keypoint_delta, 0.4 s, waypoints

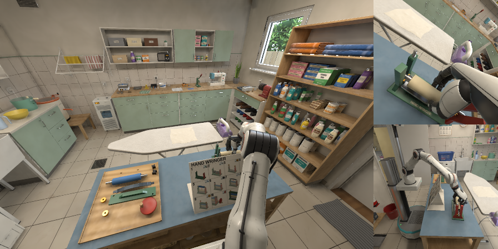R 363 727 737, 3 98 -20, -13 20 97, 37, tips 22 41 176, 34 100 178, 9 100 178, -14 60 80, -31 59 72. Base. Camera 816, 0 53 85, 100 0 0

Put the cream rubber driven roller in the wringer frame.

R499500500501498495500500504t500499500i500501500m500501500r500500500l501500500 B500500500
